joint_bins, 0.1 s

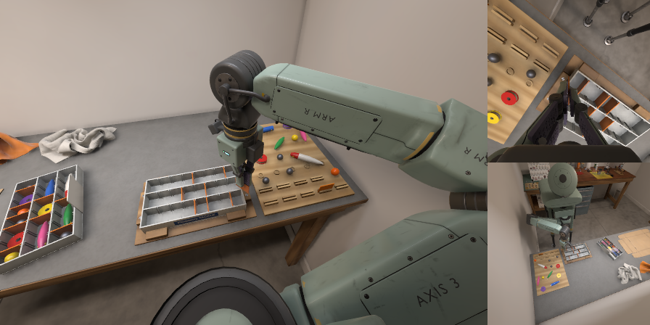R joints 91 112 -62 131 -56 95 12, 516 -85 900, 0 -1 -100, -59 81 -1, 2. Torso joints 531. Base. Head -14 46. Camera 234 -20 1261, 67 -17 -72, -24 -97 0

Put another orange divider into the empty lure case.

111 129 130 130 131 127 169 0 127 128 128 128 128 128
